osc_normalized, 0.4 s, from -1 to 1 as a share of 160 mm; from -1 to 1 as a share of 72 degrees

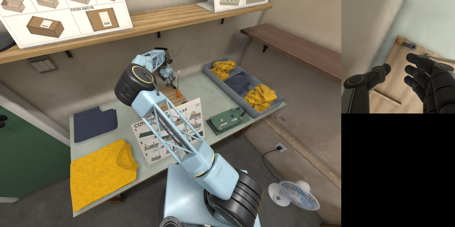R 862 318 900, 26 -7 -96, -53 -85 -8, 32, tips 0 -29 176, 30 26 178, 0 26 178, -30 27 178. Base. Camera 13 210 1596, 59 5 -81, 9 -100 0

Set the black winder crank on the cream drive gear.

[0.300, -0.164, -0.128, -0.002, -0.003, 0.117, 0.58, 0.000, 0.000, 0.000, 0.000, 0.000, 0.000, 0.000, 0.000, 0.000, 0.000, 0.000, 0.000, 0.000, 0.000, 0.000]
